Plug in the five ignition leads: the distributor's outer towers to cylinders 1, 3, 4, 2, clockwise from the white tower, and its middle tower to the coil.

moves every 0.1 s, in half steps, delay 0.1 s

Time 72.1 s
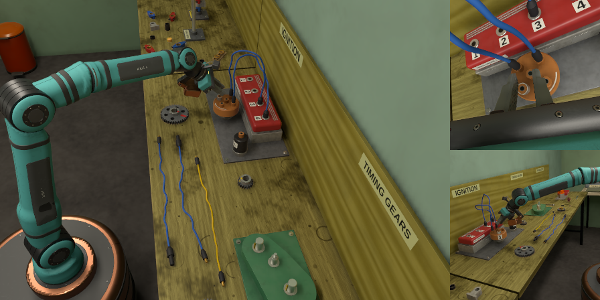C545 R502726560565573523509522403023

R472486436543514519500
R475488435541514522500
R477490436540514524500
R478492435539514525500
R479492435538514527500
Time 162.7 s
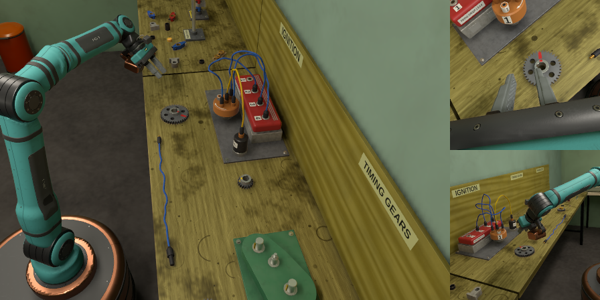C545 R441721578563574476464501407030

R493502429517526536500
R495502430518528536500
R493502432520528535500
R495502432522528536500
R494504433524528535500
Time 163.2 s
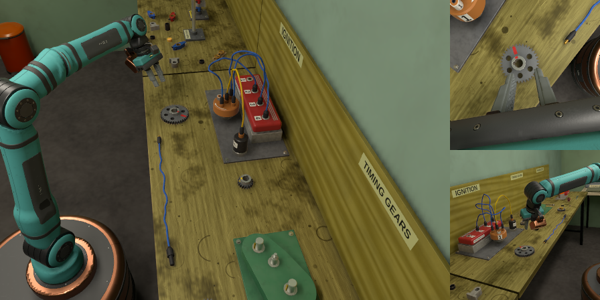C545 R440722564536591478446500416030

R493502432524528532500
R494504435525528531500
R494502435527526530500
R496502437528526529500
R496502438529528528500
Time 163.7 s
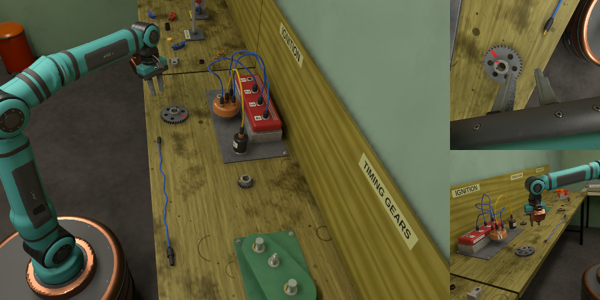C545 R439723550509599491430500429030

R495502439530528527500
R495504439531528525500
R497506441532526524500
R499508442534528521500
R500510444534528521500
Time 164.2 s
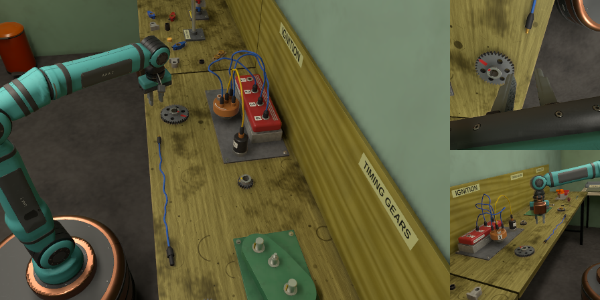C545 R439724538492599512418500443030

R499510445536528518500
R500512447536526518500
R502516449537528515500
R503524453537528515500
R503532458538528514500
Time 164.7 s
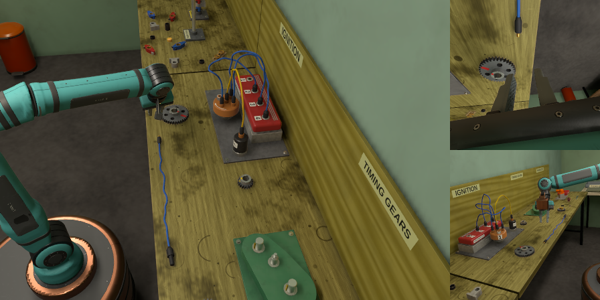C545 R439728526483589543407500463030

R502546467536526511500
R504560476533524509500
R501576488529522506500
R501582496528520505500
R500574502522516503500
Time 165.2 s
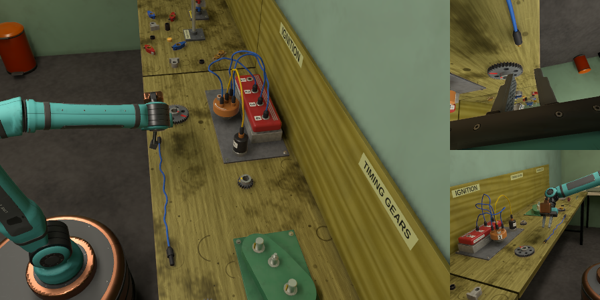C545 R440740520487573567402500481030

R500558502516512501500
R500532502
R498514500504502501500
hold
hold
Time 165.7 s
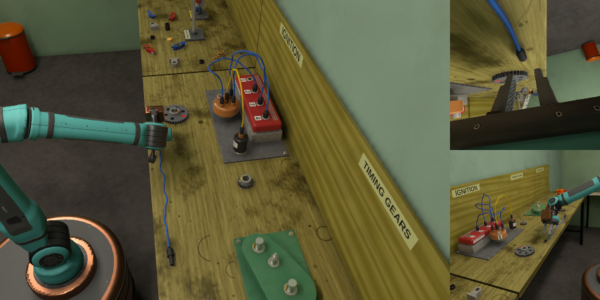C545 R440750521490566574401500487030

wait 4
R498498502
hold
hold
hold
R499512506
R498528514500502498500
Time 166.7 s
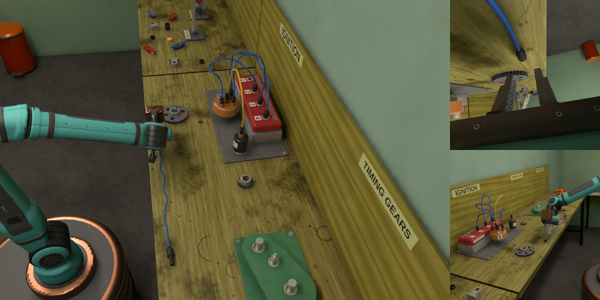C545 R440750521490566574401500487030

R498542518
R498544518
R498540514
R499532512
R497520508
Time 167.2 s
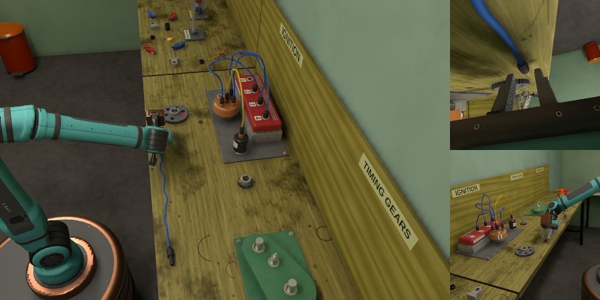C545 R440757524491566574401500488030

hold
R498500500
hold
hold
R498498500500500500470
hold
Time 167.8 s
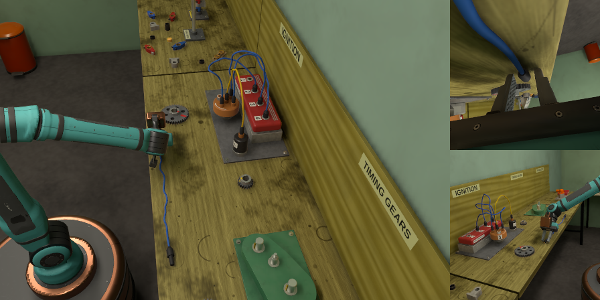C545 R440761525491566574401500488030

hold
hold
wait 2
R500478500494498499500
R500456500490496499500
R503432508478488495500
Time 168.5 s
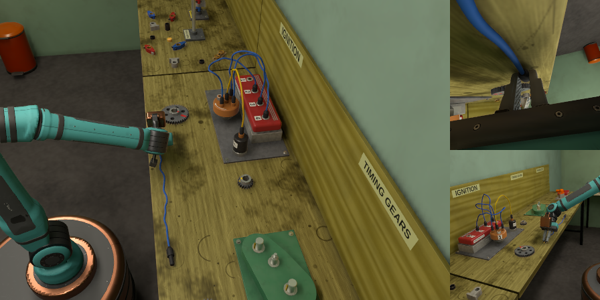C545 R440759526491567573401500488014

R504424517471482494500
R508430527465476493500
R510442534463472491500
R514458538463470490500
R515466539464470488500
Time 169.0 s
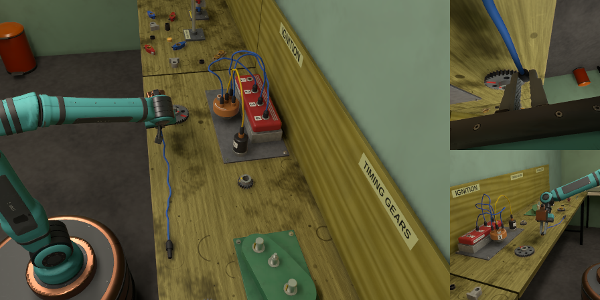C545 R442745530485583554404501473014

R517472541466470487500
R517476542467470486500
R519478543468470484500
R521478541468468483500
R521478538469468481500
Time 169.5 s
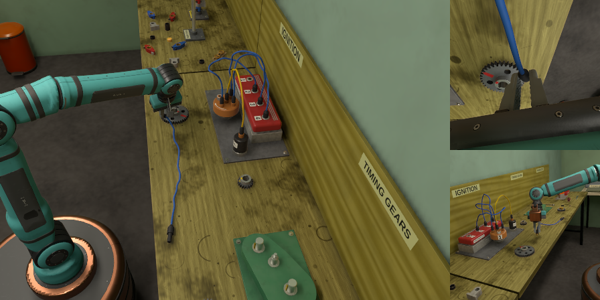C545 R446740540485595527413500451014

R523478537470468480500
R527478535471470479500
R530478534473468476500
R533478532474468474500
R535478530476468473500
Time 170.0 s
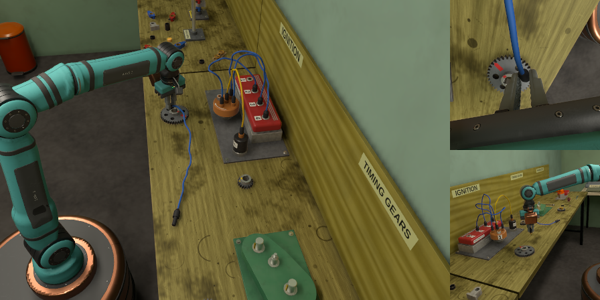C545 R452736548497600504427500432014

R538478526476468473500
R542480524477468472500
R545480522480468470500
R547480522481468469500
R551480521483466468500
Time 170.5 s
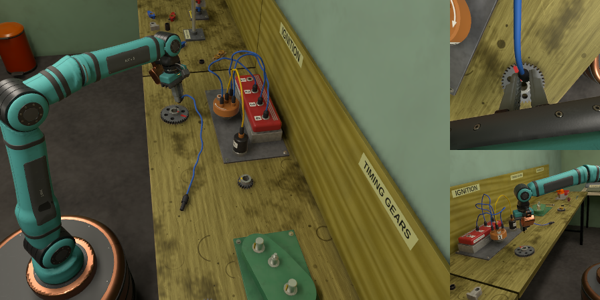C545 R460732553516598489443500418014

R554482518483466468500
R557482516486466467500
R559482516488466466500
R562480519490464467500
R568482522492464467500
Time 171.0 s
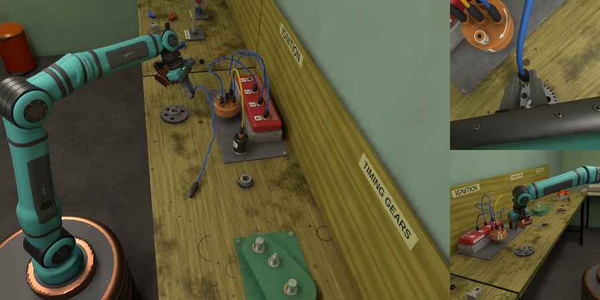C545 R473729558544588485468500405014

R577484525494466468500
R583486527495468470500
R585490527498474478500
R583494526500480484500
R570496521501486490500
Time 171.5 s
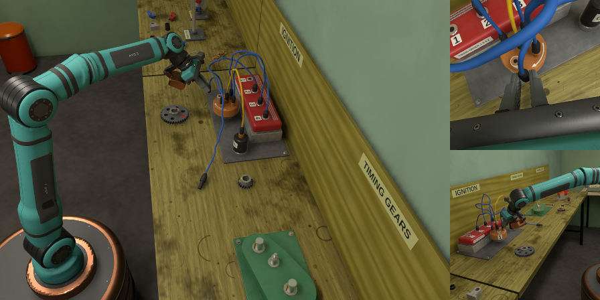C545 R490726564563577495491500400014

R557498516500490494500
R533496508500494496500
hold
hold
hold
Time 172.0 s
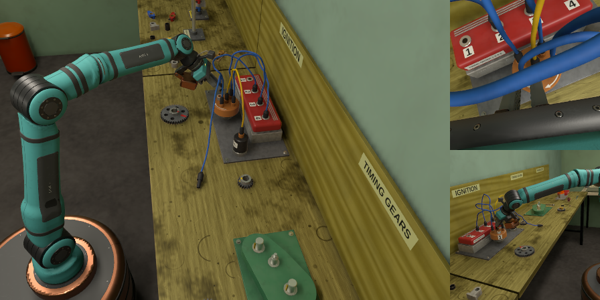C545 R500726567567575498497500400014

hold
hold
hold
hold
R500496496
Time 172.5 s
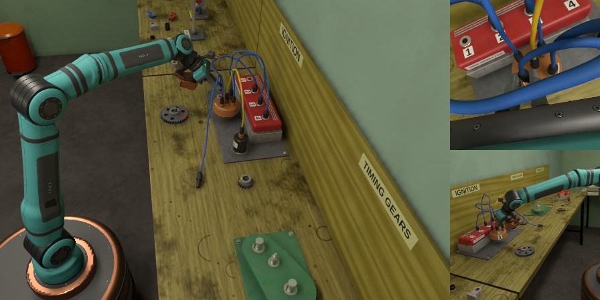C545 R500726567567575498497500400014

hold
hold
hold
R496508496
R496518496498500498500
R496528496
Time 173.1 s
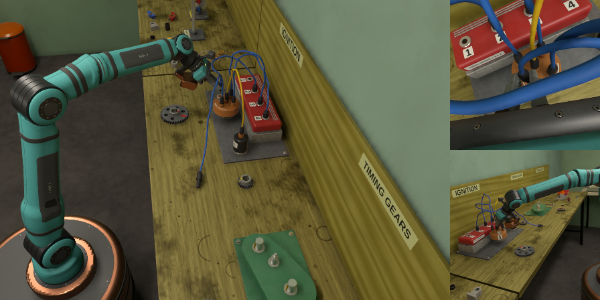C545 R500726567567575498497500400014

R498528498
R498522500
R496510500
R496504498500500502500
R498502494
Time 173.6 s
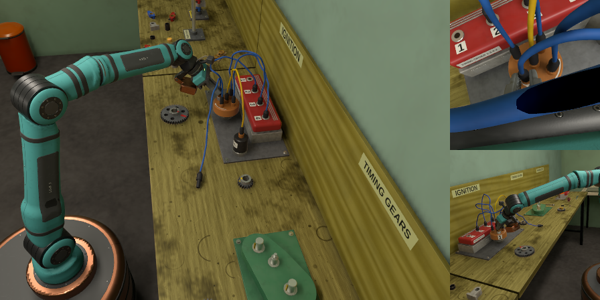C545 R499732567567574498497500400014

R500504496
R502504496
R502508498
R500508498
hold
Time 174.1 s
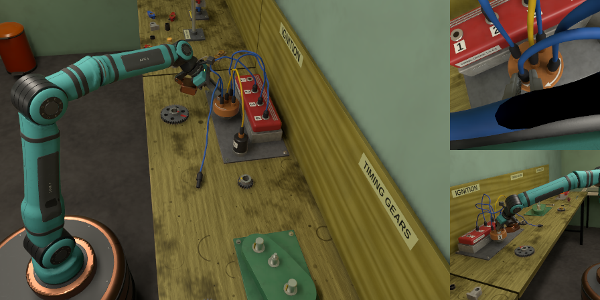C545 R499733567567574498497500400014

hold
hold
R500518496500500504500
R502530496500500506500
R502530496
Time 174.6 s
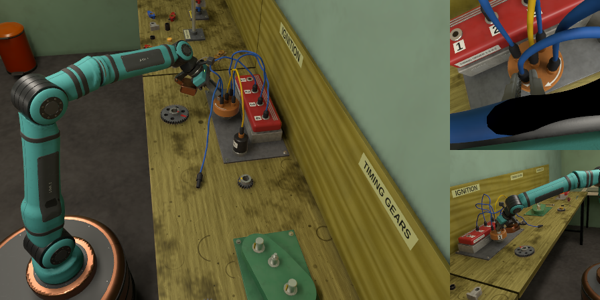C545 R499733567567574498497500400014

hold
R502520498498500506500
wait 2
R502512496500500504500
R500504496500500502500
R500498496
R498492496500500500500
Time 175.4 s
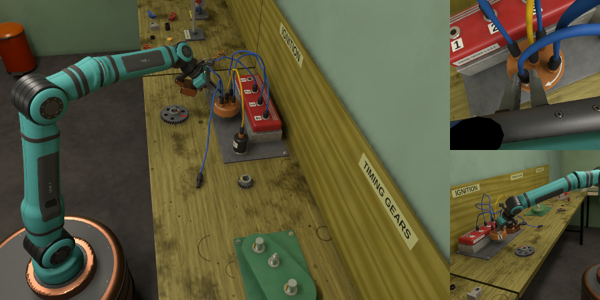C545 R499734567567574498497500400014

hold
R498492496500500498500
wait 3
R498492496500500498510
hold
R498492498
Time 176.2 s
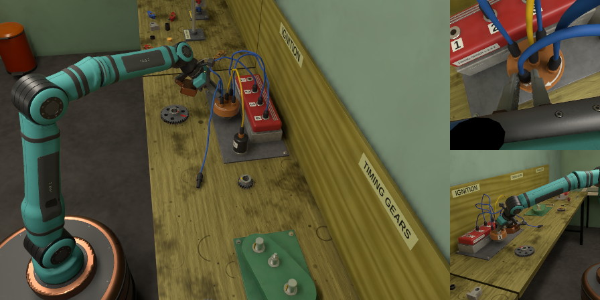C545 R499734567567574498498500400024

hold
hold
hold
R492488496
R482472496502504500500
R464456497506512500500
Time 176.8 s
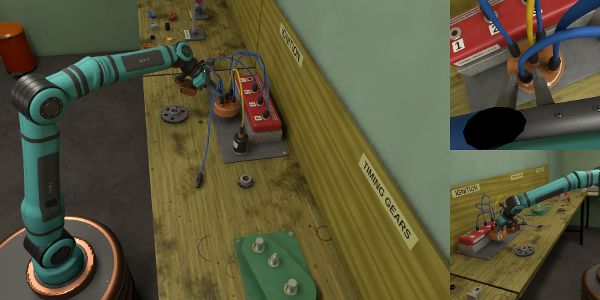C545 R499734567567574498497500400024

R446446498512524500500
R436452499516532501500
R434462498520538500500
R439474496522542499500
R444482497522544498500
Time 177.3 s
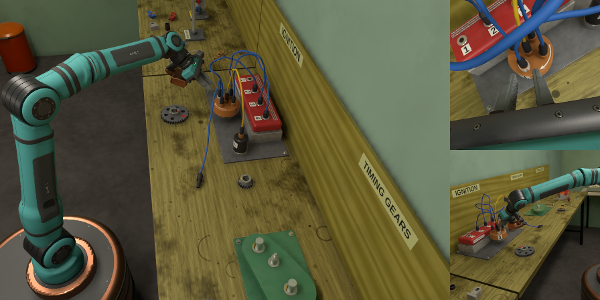C545 R489725567566575493481508402024

R449486495522544498500
R454490490521542499500
R460490482521542498500
R466488477521542496500
R471486473520542495500
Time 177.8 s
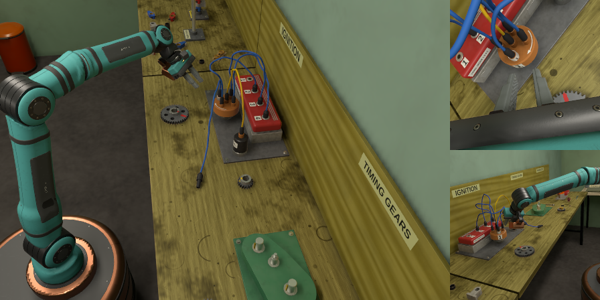C545 R478722566564575484451524416024

R474484469521542495500
R479486466521542494500
R481486464520544495500
R484486462520544494500
R485484462519544493500
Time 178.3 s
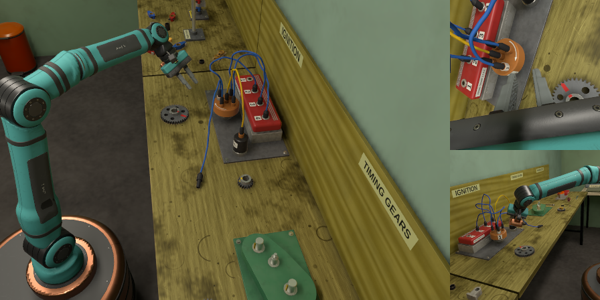C545 R473720559560576476429538440024

R486482458519542491500
R487482457519542493500
R487482455520542492500
R488484456519542491500
R490484454518544491500
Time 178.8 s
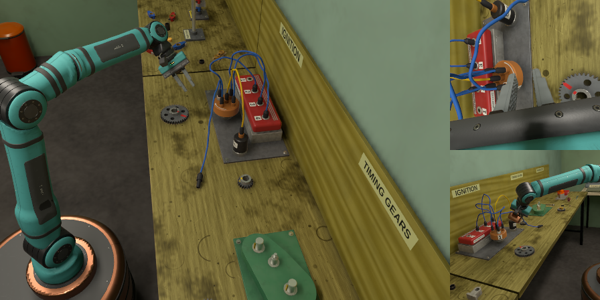C545 R470717552556577469418547468024

R491484454517544490500
R492482454518544491500
R492482451517542489500
R492482450516542488500
R494482450515542489500
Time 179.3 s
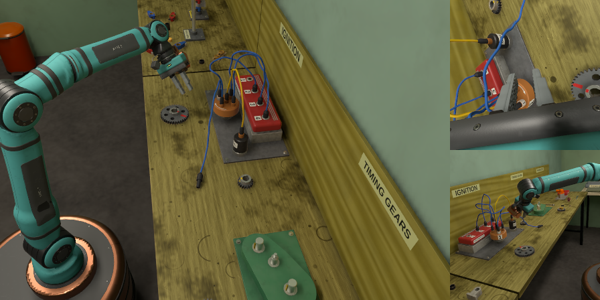C545 R469714543550578463417555503024

R494482450516544487500
R496482450516544488500
R495482449515544487500
R495482450514542487500
R495482450516542487500
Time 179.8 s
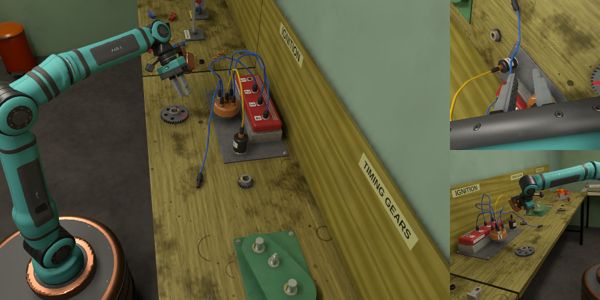C545 R468710531544579456430560538024

R497482449514544486500
R499484450514544486500
R498486452512544486500
R498486451512542486500
R496486450511544485500
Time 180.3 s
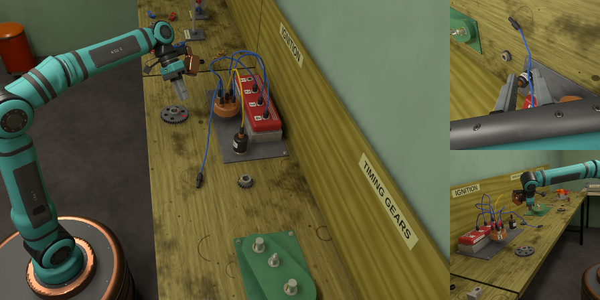C545 R468707521537580452453561564024

R498486452512544484500
R499488453512544484500
R501488453510542485500
R500490456508540486500
R499492463507534487500
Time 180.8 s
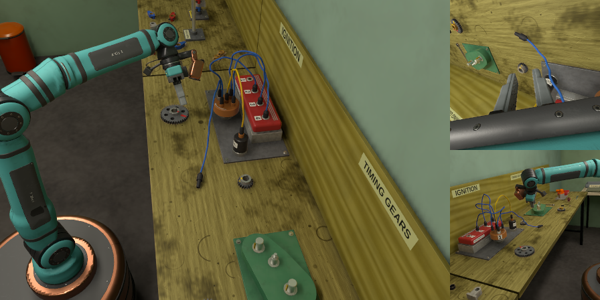C545 R468705511529580448484558580024

R499494472505526489500
R499494482504516492500
hold
hold
R498498496
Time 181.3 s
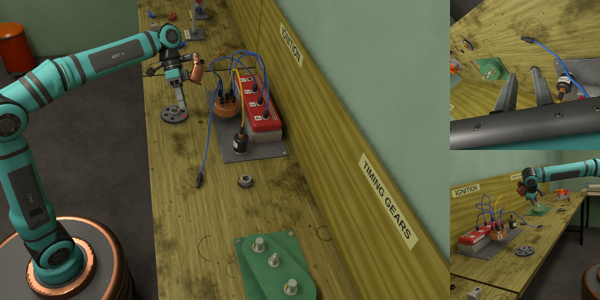C545 R468704505525581446503555584024

hold
hold
hold
R500492496502506498511
R502486492502512496500
R505492484504522492500
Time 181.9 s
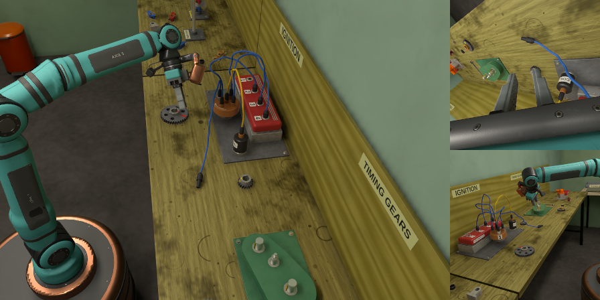C545 R468704505525581446504555584024

R508504477505530488500
R511520473508536485500
R511526472507540483500
R511532470508540482500
R512534471506542481500
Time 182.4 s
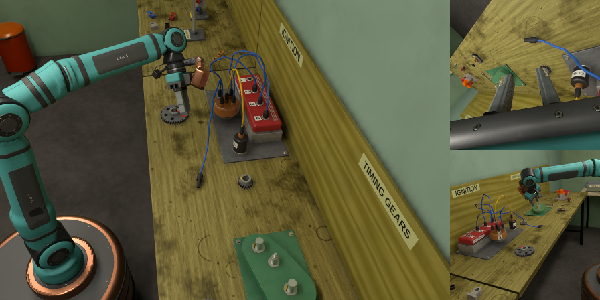C545 R470706501520581445527550583035

R512536471506540482500
R513536471505542484500
R513536471506540483500
R511538470505542482500
R512540470505540481500
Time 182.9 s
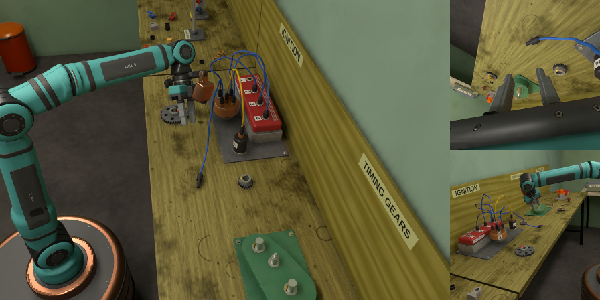C545 R473714495513581443557540571035

R512540472505542482500
R513540471504540482500
R511540471503542481500
R511540471503540482500
R511540471503542480500
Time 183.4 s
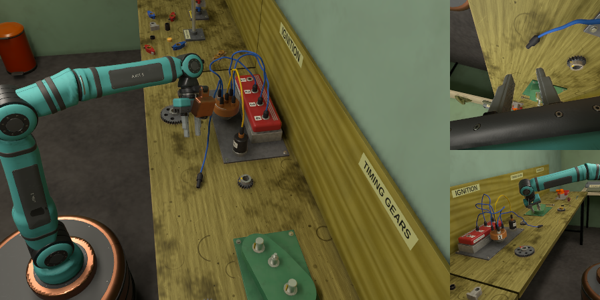C545 R476723489507582443581529551035

R512540473503542481500
R512542473502542481500
R512544473500540483500
R513544472500540481500
R511544472500540482500
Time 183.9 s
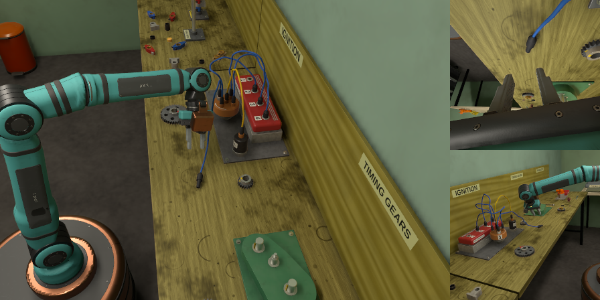C545 R479732484501582443595517526035

R511546472501542482500
R511548473500540484500
R511548477499536484500
R508546484500524488500
R501540492500512494500
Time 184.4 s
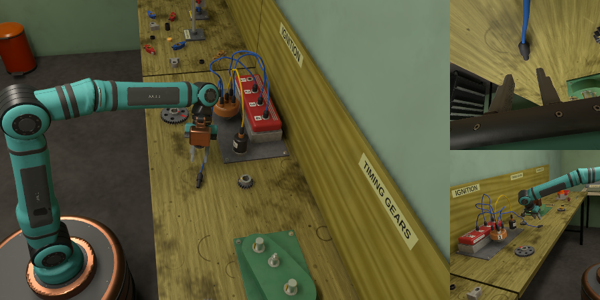C545 R482744478494582443600503493035

R500526498
R498512498
hold
hold
hold
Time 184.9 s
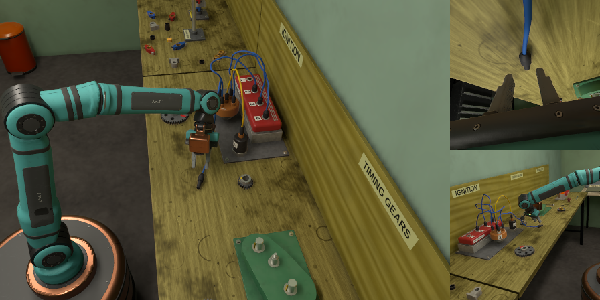C545 R482749477493582444599500488035

R501510494502506500500
R505524489502512500500
R504540485502516500500
R504546485500514500500
R500544486
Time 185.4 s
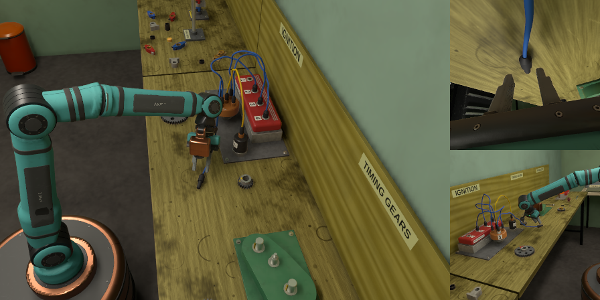C545 R483753476490583445598500482035

R498534488
R496520493
hold
hold
hold
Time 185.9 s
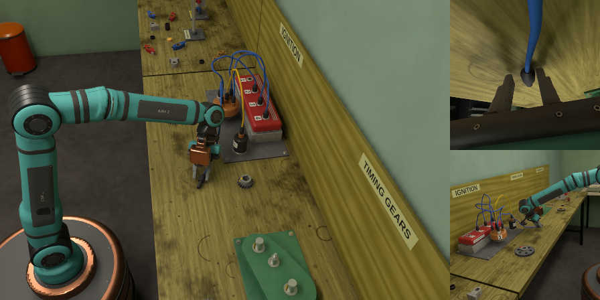C545 R483760474488583445598500479035

R503500497502500500464
R507504496
hold
R503502497
hold
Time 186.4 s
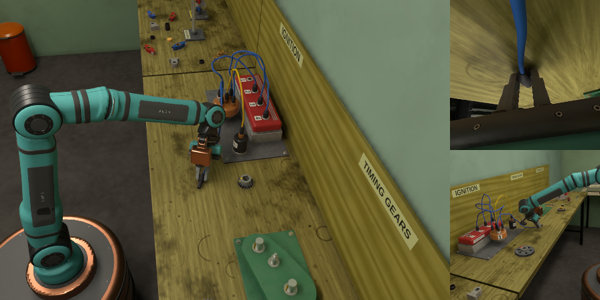C545 R484760474488583445598500479019

R502502498500500498500
hold
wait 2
R500482498500496500500
R500458498500488500500
R499424504502476500500
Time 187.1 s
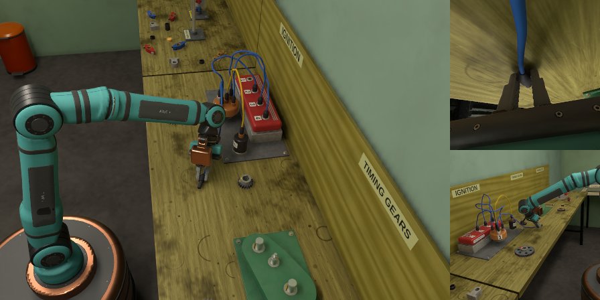C545 R484760474488583445598500479019

R498400513502466500500
R497394523502458500500
R497402528500456500500
R495414534500454500500
R495422536500452500500
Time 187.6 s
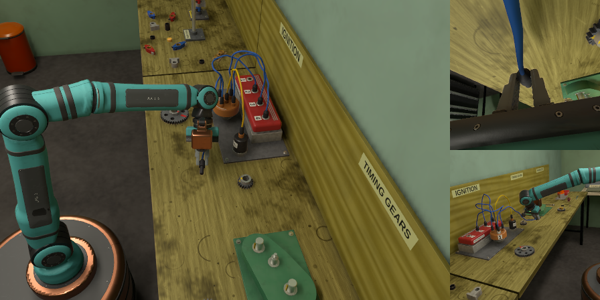C545 R484742477502583445600500503019

R494430540502452500500
R493434539502452498500
R494438542502452499500
R493440542503452499500
R493442543502452501500
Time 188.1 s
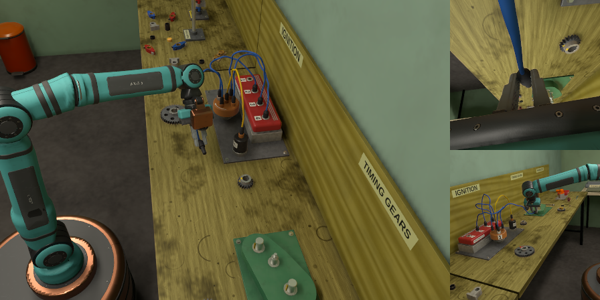C545 R483727486521584449593500538019

R494442544502452501500
R492444544502452501500
R492444543502452501500
R492448542503452500500
R492450544503452500500
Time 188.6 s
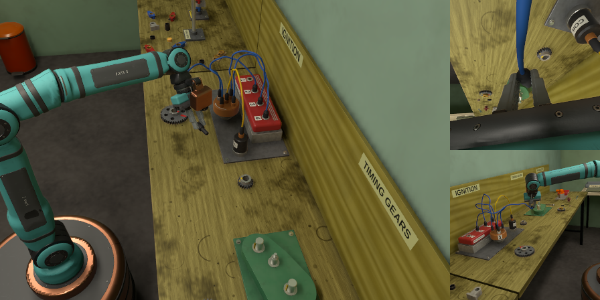C545 R482715496537584460573500568019

R493450545503454500500
R492450545501454502500
R492452545502452503500
R492454545502452503500
R490454543504452503500
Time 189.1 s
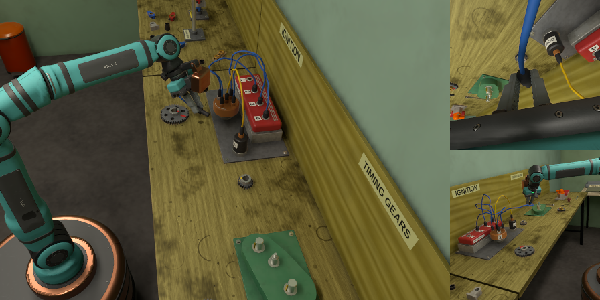C545 R481705506547585476545501589019

R490454543503452501500
R489456544501452502500
R488456544500452502500
R489460544501452504500
R488460545502452504500
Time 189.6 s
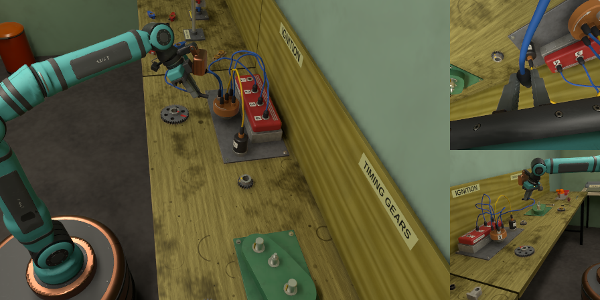C545 R479695515550586494510501599019

R489460544502452504500
R488460544500452504500
R487462543500452504500
R485464544499454504500
R486468544498454506500
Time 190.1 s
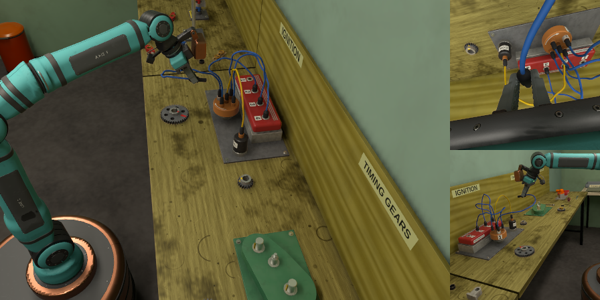C545 R477687525546588512474501597019

R487470544498454506500
R488474545497452507500
R485478544496452507500
R484480542495452509500
R484482543494454508500
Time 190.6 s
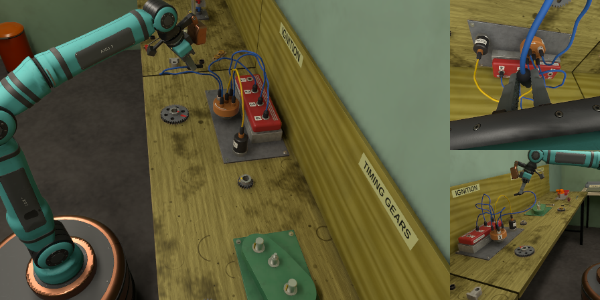C545 R474681536536590524442501582019

R486486543492454509500
R486490544490454510500
R486492543490454510500
R485496542488454510500
R485500542487456509500
